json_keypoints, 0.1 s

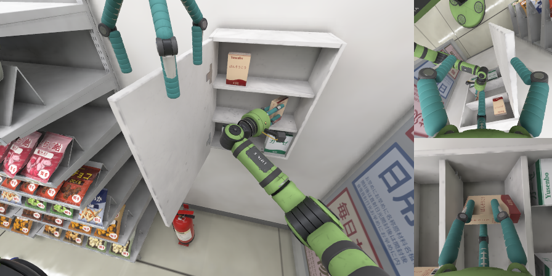R 683 -120 72, 78 -62 0, -31 -39 -87, 36. L 330 116 320, 0 0 -100, 0 100 0, 102. Camera 131 17 408, 72 16 -68, 21 -98 0
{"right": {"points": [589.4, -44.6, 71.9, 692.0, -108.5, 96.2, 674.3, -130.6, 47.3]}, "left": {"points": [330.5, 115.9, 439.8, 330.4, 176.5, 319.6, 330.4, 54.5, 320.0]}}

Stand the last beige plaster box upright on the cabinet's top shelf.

{"right": {"points": [535.5, -25.4, 72.5, 637.2, -90.4, 95.8, 620.5, -111.1, 49.7]}, "left": {"points": [330.0, 116.1, 439.9, 330.0, 176.8, 319.7, 330.1, 54.8, 320.0]}}
